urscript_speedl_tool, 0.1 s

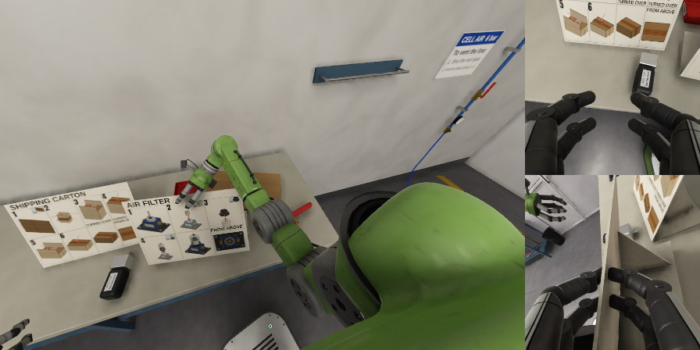R -290 537 378, -62 62 -49, -18 50 85, 0, tips 18 -11 145, 18 1 143, -18 1 143, -18 -12 143. L -628 592 11, -23 79 57, 93 0 37, 41, tips 18 28 147, 18 -28 147, -18 -28 147, -18 28 147. Base. Head -31 46. Camera 824, 0 72 69, 100 0 0

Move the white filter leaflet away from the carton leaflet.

speedl(in_tool([0.078, -0.121, 0.042, 0.04, -0.03, -0.04]), a=5) # right
rq_move(255) # right
set_thumb([0.000, 0.000, 0.000]) # right
set_index([0.000, 0.000, 0.000]) # right
set_middle([0.000, 0.000, 0.000]) # right
set_ring([0.000, 0.000, 0.000]) # right
speedl(in_tool([-0.003, -0.002, -0.002, 0.00, 0.00, 0.00]), a=5) # left
rq_move(174) # left
set_thumb([0.000, 0.000, 0.000]) # left
set_index([0.000, 0.000, 0.000]) # left
set_middle([0.000, 0.000, 0.000]) # left
set_ring([0.000, 0.000, 0.000]) # left
set_base([0.000, 0.000, 0.00])
set_head([0.00, 0.00])
